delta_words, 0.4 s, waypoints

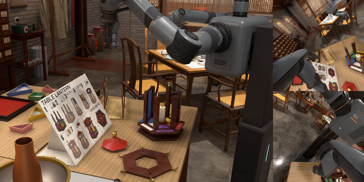R 302 392 1730, 0 100 -1, 67 -1 -74, 28, tips 17 25 123, 26 69 124, 6 69 124, -13 40 66. L -91 239 1274, 0 100 -1, 12 -1 -99, 96, tips 17 13 122, 29 -105 124, 6 -107 124, -18 -107 121. Base. Camera 712, 1 33 94, 100 -3 0

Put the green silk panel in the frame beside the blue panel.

R right 1 tipaway 0 close 1t500500500i500500500m500500500r500500499 L right 1 tipaway 0t500500500i500499500m500501501r500500500 B528503636
